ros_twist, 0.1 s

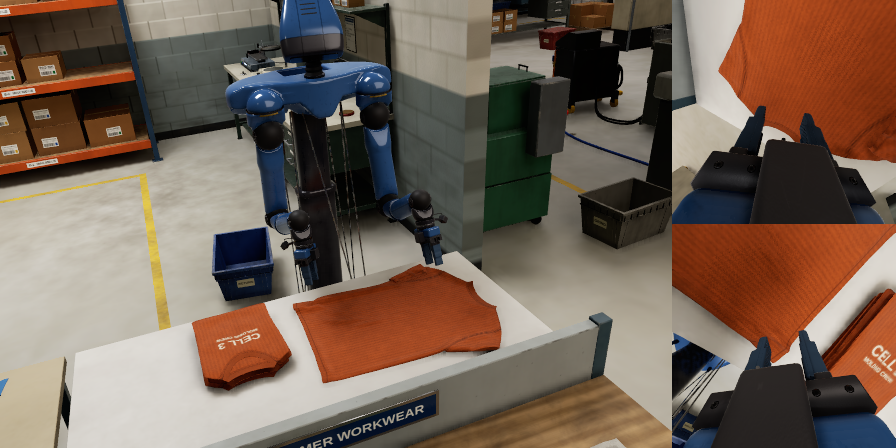R 392 -197 947, 26 3 -96, 75 -64 19, 42. L 554 213 994, 38 3 -92, -92 -10 -38, 51. Base. Camera 2067 -625 2022, -85 27 -45, 34 94 -8

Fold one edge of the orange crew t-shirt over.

right_twist: {linear: {x: -0.040, y: -0.030, z: -0.051}, angular: {x: -0.08, y: 0.11, z: 0.26}}
right_gripper: {position: 0.045}
left_twist: {linear: {x: -0.176, y: 0.017, z: -0.088}, angular: {x: -0.25, y: 0.23, z: 0.68}}
left_gripper: {position: 0.051}
cmd_vel: {linear: {x: 0.000, y: 0.000}, angular: {z: 0.00}}
